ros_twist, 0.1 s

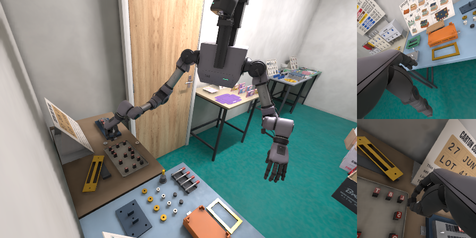R 534 -528 96, 0 0 -100, 73 -68 0, 2, tips 15 34 124, 22 60 125, 5 44 65, -12 41 58, -27 39 53. L 487 386 198, 0 0 -100, -100 0 0, 96, tips 15 12 123, 26 -105 124, 5 -106 125, -16 -106 122, -40 -102 103. Base. Camera 1214 162 795, -81 -29 -51, -38 92 8

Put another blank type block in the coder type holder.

right_twist: {linear: {x: -0.148, y: -0.176, z: 0.002}, angular: {x: -0.01, y: 0.00, z: -0.05}}
right_gripper: {position: 0.000}
right_thumb: {thumb_x: 0.000, thumb_y: 0.000, thumb_z: 0.000}
right_index: {index_x: 0.000, index_y: 0.000, index_z: 0.000}
right_middle: {middle_x: 0.000, middle_y: 0.010, middle_z: -0.005}
right_ring: {ring_x: -0.002, ring_y: 0.010, ring_z: -0.021}
right_little: {little_x: -0.002, little_y: 0.007, little_z: -0.010}
left_twist: {linear: {x: 0.000, y: 0.000, z: 0.000}, angular: {x: 0.00, y: 0.00, z: 0.00}}
left_gripper: {position: 0.096}
left_thumb: {thumb_x: 0.000, thumb_y: 0.000, thumb_z: 0.000}
left_index: {index_x: 0.000, index_y: 0.000, index_z: 0.000}
left_middle: {middle_x: 0.000, middle_y: 0.000, middle_z: 0.000}
left_ring: {ring_x: 0.000, ring_y: 0.000, ring_z: 0.000}
left_little: {little_x: 0.000, little_y: 0.000, little_z: 0.000}
cmd_vel: {linear: {x: 0.000, y: 0.000}, angular: {z: 0.00}}
